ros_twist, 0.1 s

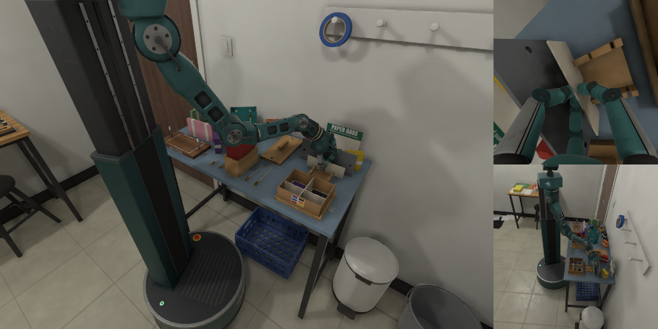R 560 311 56, 28 18 -94, -94 -17 -31, 0, tips 0 -6 151, 9 5 152, -6 3 151. Base. Camera 474 -565 680, -23 76 -61, 96 28 -2

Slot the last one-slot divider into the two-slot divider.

twist: {linear: {x: -0.002, y: 0.002, z: 0.093}, angular: {x: 0.00, y: 0.00, z: 0.00}}
gripper: {position: 0.023}
thumb: {thumb_x: 0.000, thumb_y: 0.000, thumb_z: 0.000}
index: {index_x: 0.000, index_y: 0.000, index_z: 0.000}
middle: {middle_x: 0.000, middle_y: 0.000, middle_z: 0.000}
cmd_vel: {linear: {x: 0.000, y: 0.000}, angular: {z: 0.00}}
